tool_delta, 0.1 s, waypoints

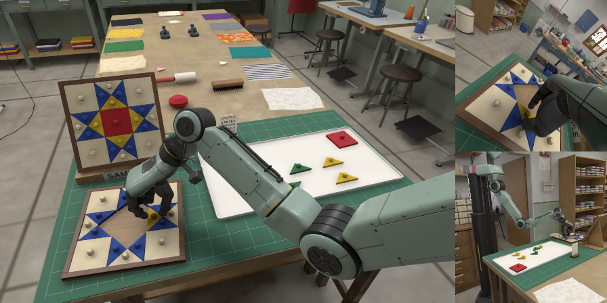R -184 547 440, 0 100 0, -98 0 -18, 12, tips 20 34 149, 21 79 150, 8 53 85, -14 48 77. Base. Camera 583, 0 63 78, 100 0 0

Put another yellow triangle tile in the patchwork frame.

R498483470500500500501t500500500i500499500m500500503r500500501 B500500500
